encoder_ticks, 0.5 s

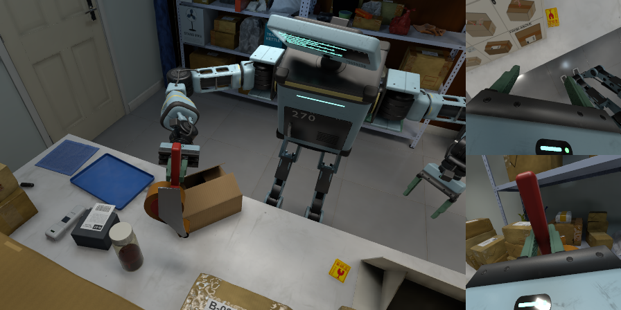R joints 112 59 -91 97 -37 -16 -61, 702 -269 1170, 90 42 12, 41 -91 11, 22. L joints 110 105 -82 136 -83 68 -7, 343 393 995, 32 -26 -91, -62 -79 1, 91. Torso joints 430. Base. Camera 1138 67 1729, -69 -28 -67, -40 92 2
3323,2719,1016,3151,1623,1865,1357,22,3304,3244,1109,3600,1104,2821,1964,91,430,0,0,2048

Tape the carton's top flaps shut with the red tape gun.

3321,2721,1020,3153,1618,1866,1358,0,3305,3245,1110,3603,1103,2822,1966,91,430,-8,-18,2057
